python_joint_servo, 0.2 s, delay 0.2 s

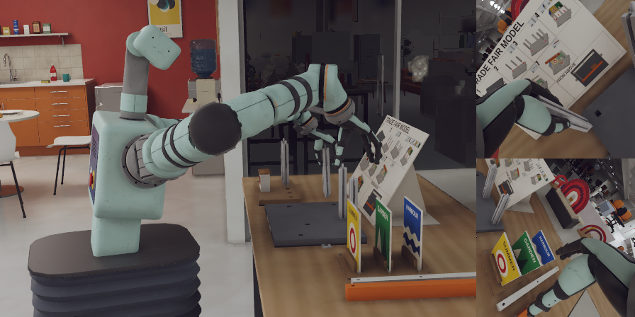R joints 101 105 -74 111 121 -76 42, 479 -367 1135, 0 0 -100, 98 20 0, 81, tips 13 -10 103, 18 89 104, 3 90 105. L joints 75 46 -40 76 85 -89 49, 664 189 1008, 0 0 -100, -97 25 0, 15, tips 13 -25 105, 18 -53 105, 3 -53 104. Torso joints 226. Base. Camera -128 -1536 1413, 28 94 -20, 96 -29 -3
right.servo_j([1.755, 1.836, -1.285, 1.935, 2.119, -1.325, 0.725])
right.gripper.move(0.081)
right.move_thumb(0.013, -0.010, 0.103)
right.move_index(0.018, 0.089, 0.104)
right.move_middle(0.003, 0.090, 0.105)
left.servo_j([1.308, 0.809, -0.704, 1.333, 1.476, -1.553, 0.862])
left.gripper.move(0.015)
left.move_thumb(0.013, -0.025, 0.105)
left.move_index(0.018, -0.053, 0.105)
left.move_middle(0.003, -0.053, 0.104)
torso.move(0.226)
base.move(0.000, 0.000, 0.000)

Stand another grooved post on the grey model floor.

right.servo_j([1.755, 1.837, -1.285, 1.937, 2.120, -1.324, 0.725])
left.servo_j([1.357, 0.718, -0.737, 1.270, 1.428, -1.545, 0.896])
left.gripper.move(0.000)
left.move_thumb(0.014, -0.034, 0.102)
left.move_index(0.017, -0.049, 0.103)
left.move_middle(0.004, -0.049, 0.103)
